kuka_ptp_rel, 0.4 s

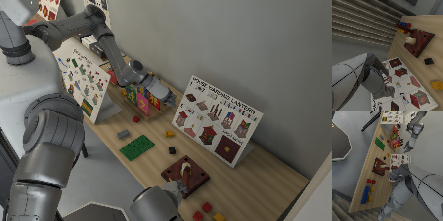R joints -46 54 43 135 -93 65 104, 289 -431 333, 42 -31 -85, 37 92 -15, 104, tips 9 -10 133, 25 112 135, 7 113 135, -11 113 131. L joints 68 55 -103 124 -4 -41 42, 565 68 258, 60 8 -80, -17 99 -3, 22, tips 14 -24 134, 16 -77 135, 7 -47 80, -11 -43 71. Torso joints 863. Base. Camera 61 -699 1031, 40 63 -67, 85 -53 1

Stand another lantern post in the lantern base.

L: PTP_REL {A1 -2.81, A2 10.62, A3 2.05, A4 -5.16, A5 -1.35, A6 15.03, A7 -2.86}
L: GRIP(22.1)
